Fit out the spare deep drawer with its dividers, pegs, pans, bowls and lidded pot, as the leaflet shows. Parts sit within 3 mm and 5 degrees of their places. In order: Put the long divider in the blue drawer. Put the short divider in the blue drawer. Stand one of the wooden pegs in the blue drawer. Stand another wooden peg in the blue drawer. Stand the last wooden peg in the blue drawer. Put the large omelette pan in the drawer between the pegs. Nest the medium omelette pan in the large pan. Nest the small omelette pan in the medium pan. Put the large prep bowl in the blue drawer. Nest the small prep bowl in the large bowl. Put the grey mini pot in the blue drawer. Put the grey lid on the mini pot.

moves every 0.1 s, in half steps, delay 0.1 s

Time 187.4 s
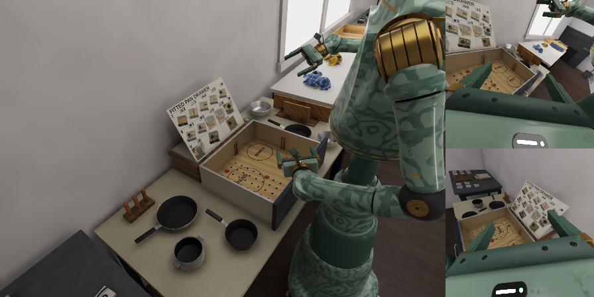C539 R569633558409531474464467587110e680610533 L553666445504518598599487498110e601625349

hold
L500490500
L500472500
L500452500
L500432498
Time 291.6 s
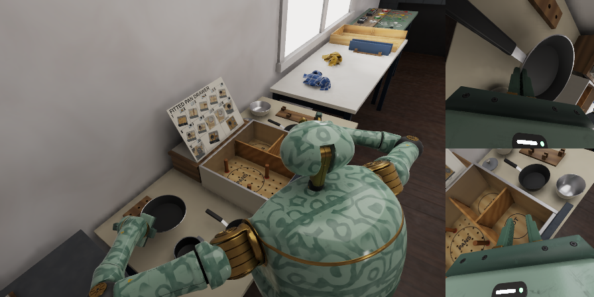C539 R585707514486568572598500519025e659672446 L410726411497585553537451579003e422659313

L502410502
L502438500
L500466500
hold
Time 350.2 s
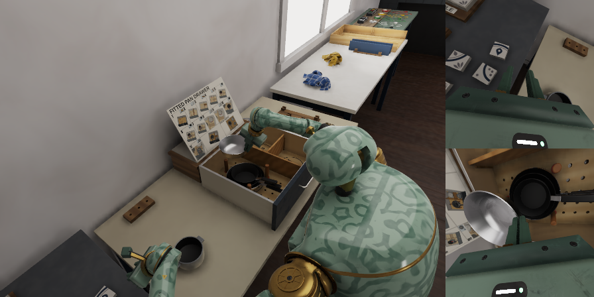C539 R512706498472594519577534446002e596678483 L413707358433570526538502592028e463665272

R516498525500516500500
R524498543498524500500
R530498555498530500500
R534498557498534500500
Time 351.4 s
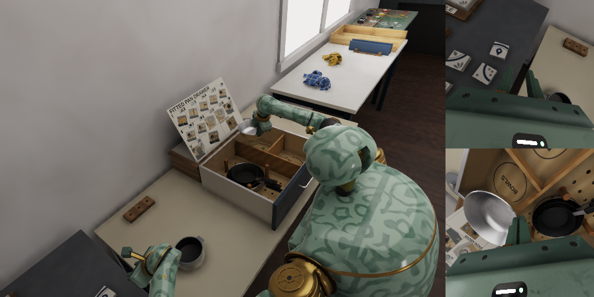C539 R531706530489596527527529408002e599672485 L413707358433570526538502592028e463665272

R528550546500530500500
R517574530500518500500
R508586512500508500500
R502584502
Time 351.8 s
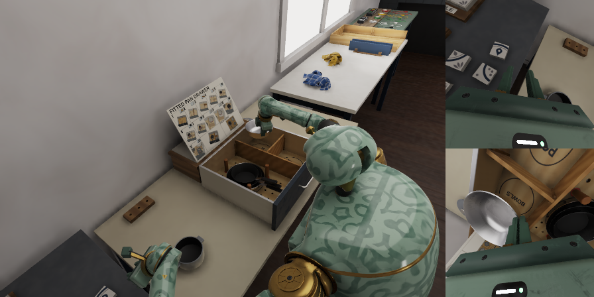C539 R535719538495596527511528404002e598677484 L413707358433570526538502592028e463665272

R500576498
R500560498
R500544498
R500524498
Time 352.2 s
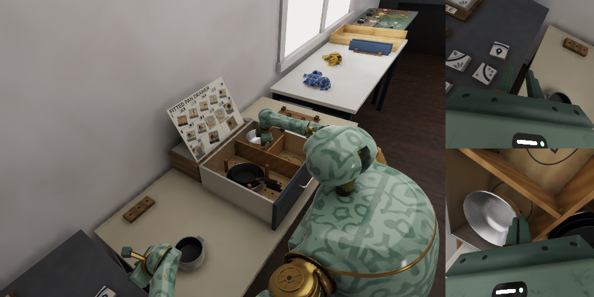C539 R535734538495596527510528404002e598682482 L413707358433570526538502592028e463665272

hold
hold
hold
R502510498502500500500
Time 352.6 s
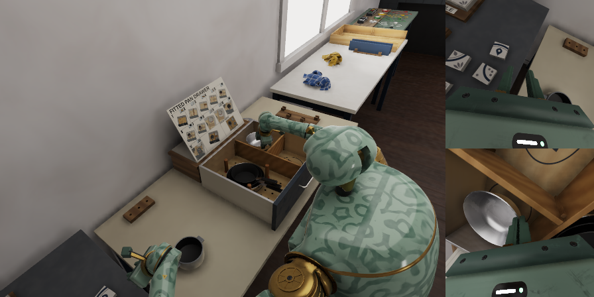C539 R535736538495596527510528404002e598683482 L413707358433570526538502592028e463665272

R502522498502500498500
R500528498502500498500
R500524500
R502520500
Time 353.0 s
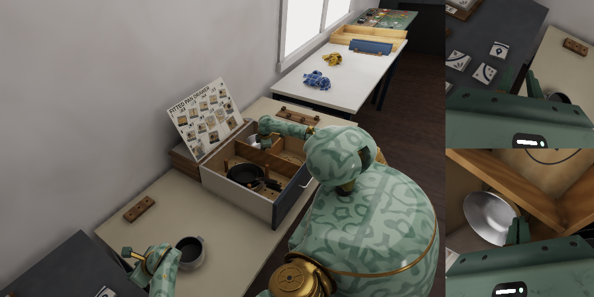C539 R535741538495596528510529405002e597685481 L413707358433570526538502592028e463665272

R502516498
R500512498
R500506498
hold
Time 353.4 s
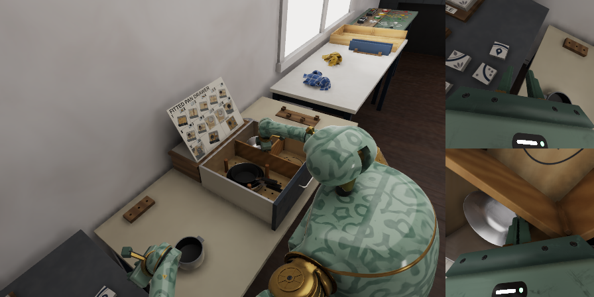C539 R535744538495596528510529405002e597686480 L413707358433570526538502592028e463665272

R500498500
hold
hold
R500498500500500500512
hold
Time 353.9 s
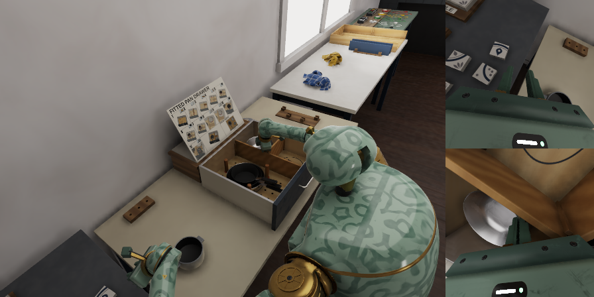C539 R535744538495596528510529405014e597686480 L413707358433570526538502592028e463665272

hold
hold
R502496498
R503478494
R502458490
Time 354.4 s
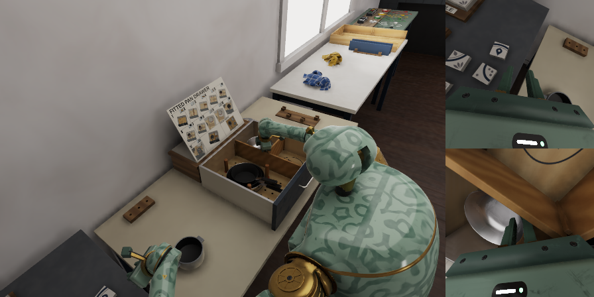C539 R536743538496596528510529405014e598685481 L413707358433570526538502592028e463665272

R503432493
R509414498500502500500
R526408513500508500500
R546412527500514500512
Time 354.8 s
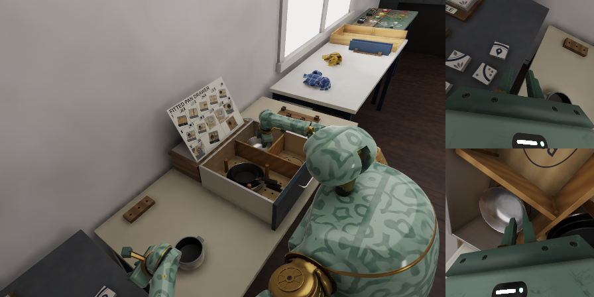C539 R538726538496596529508529405014e601679483 L412707358433570526538502592028e463665272

R566426541500518500500
R578444549500522500500
R590466553500524500500
R594484552500524500500
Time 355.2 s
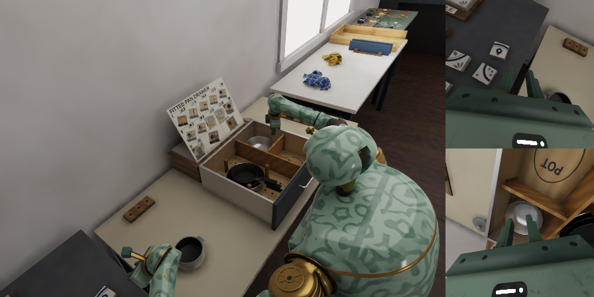C539 R554714547500596529493529405026e608673485 L413707358433570526538502592028e463665272

R601494549500526498500
R604498542500528498500
R608498530502526500500
R610502519502526500500
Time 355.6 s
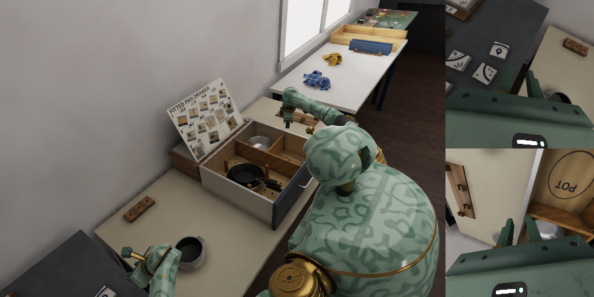C539 R576714556506596529475529408026e618670484 L412707358433570526538502592028e463665272

R610510510500526498500
R607524504500526498500
R602536499500524500500
R599546494500524500500
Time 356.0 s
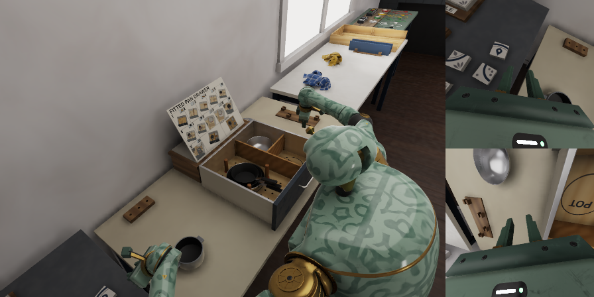C539 R599719557512595527458530414026e631667481 L413707358433570526538502592028e463665272

R595554493500524500500
R589562492500522500500
R577570490500518500500
R565572492500516500500
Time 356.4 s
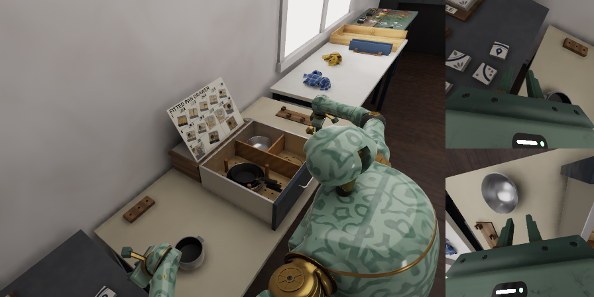C539 R616730556516596525446530421026e638665478 L413707358433570526538502592028e463665272

R540562495500510500500
R517548497
R504526499
hold
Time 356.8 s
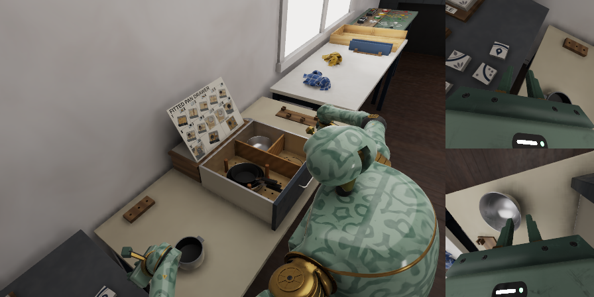C539 R623743555517596524441529425026e639668477 L413707358433570526538502592028e463665272

hold
hold
R506516503500502498500
R509534508
R508540510498500498500
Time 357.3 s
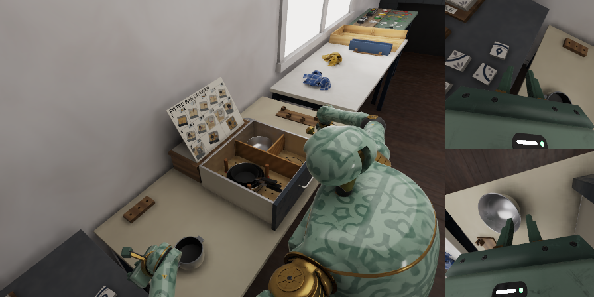C539 R624745555518595524441530425026e637671478 L413707358433570526538502592028e463665272

R508534510
R505520505500500498500
hold
hold
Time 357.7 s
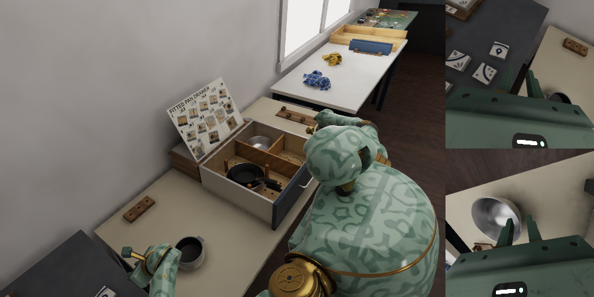C539 R625751557519595523441530425026e633675478 L413707358433570526538502592028e463665272

hold
hold
R502498500500500500474
hold
hold
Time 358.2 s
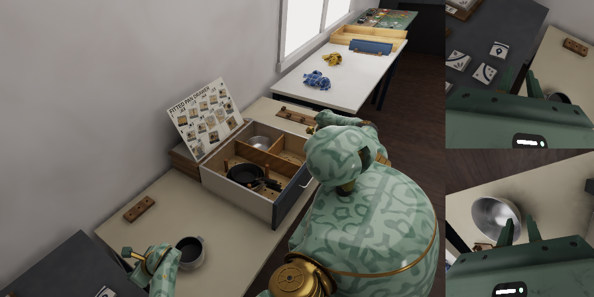C539 R625751557519595524441530425009e633675478 L413707358433570526538502592028e463665272

hold
R500494500
R500484500
R500476500
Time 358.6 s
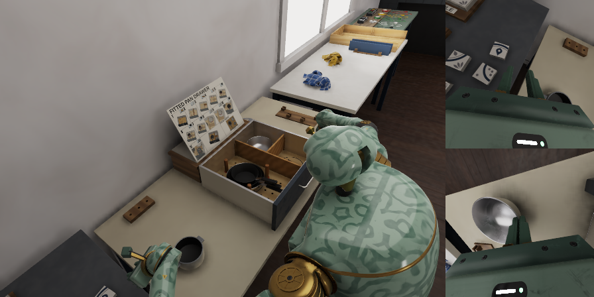C539 R625750557519595523441530425002e634674478 L413707358433570526538502592028e463665272

R500476498
R500480500
R500490500
hold
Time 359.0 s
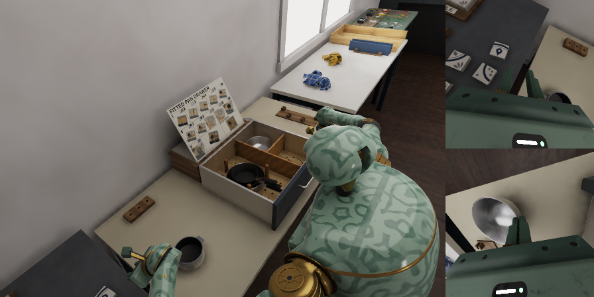C539 R625746557519595523441530425002e635672478 L413707358433570526538502592028e463665272

hold
hold
R496474499
R490446498502496498500
R478418496500488498500
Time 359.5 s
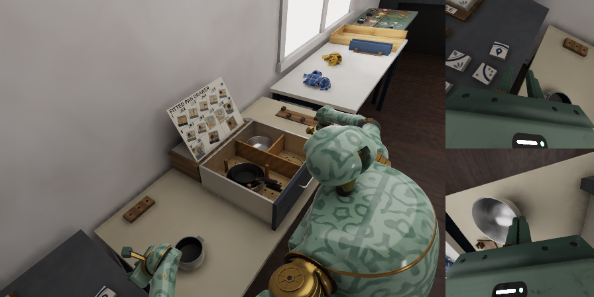C539 R624743557519595524442531425002e637669478 L413707358433570526538503592028e463665272

R465404491500482500500
R453398491500478500500
R447398492500476500500
R439404491500476500500
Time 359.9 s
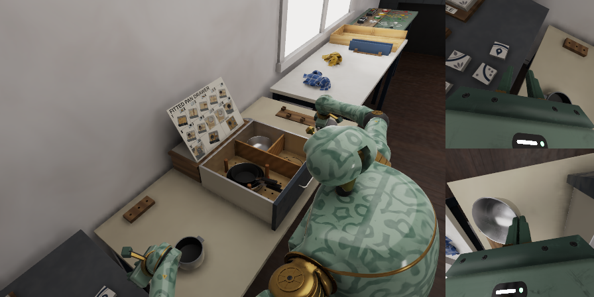C539 R616723556517595527453531418002e641661477 L413707358433570526538502592028e463665272

R429410489500474500500
R415426486498472500500
R403444484498472500500e460512517
R395468482500472500500e454516518
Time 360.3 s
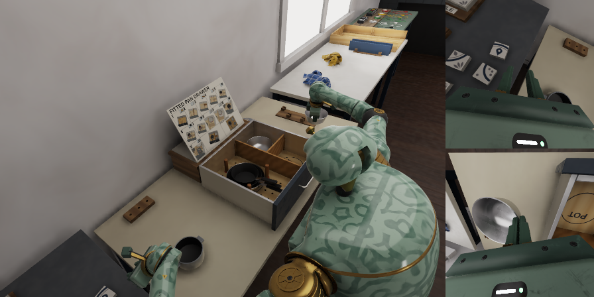C539 R600705553511595529470531410002e635662480 L413707358433570526538503592028e463665272

R390484479502472500500
R388496479500472500500
R386498481500472500500
R386500479500472500500
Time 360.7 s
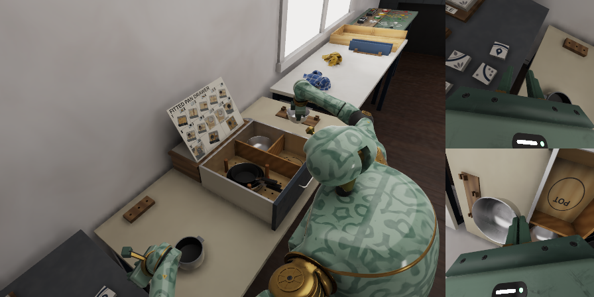C539 R577702549505595530489531405002e622667484 L413706358433570526538503592028e463665272

R386500479500472500500
R390508479500470500500
R396518480502468500500
R414540484502466500500
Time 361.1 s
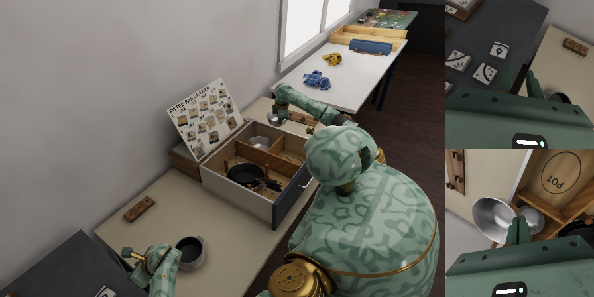C539 R552704545499595531510530405002e606671485 L413707358433570526538503592028e463665272

R436560486500462500500
R463580491500462502500
R480592496500464502500
R494594499500474500500
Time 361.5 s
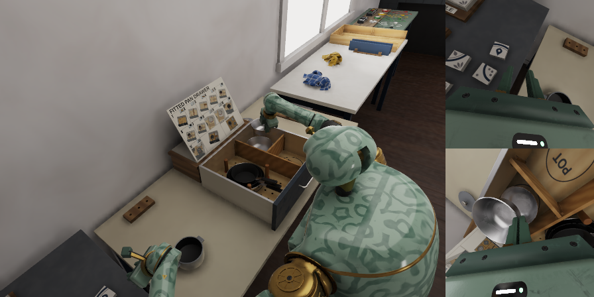C539 R540718543491595529536530412002e602679483 L413707358433570526538502592028e463665272

R500588498502486500500
R504570499
R504552499500498500500
R502528500
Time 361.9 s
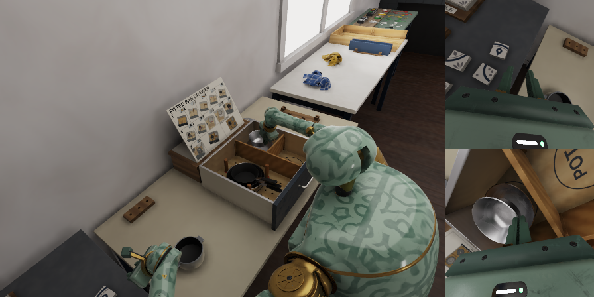C539 R539735543488595528544531416002e602684481 L413707358433570526538502592028e463665272

hold
hold
hold
hold
R500506498502500502500
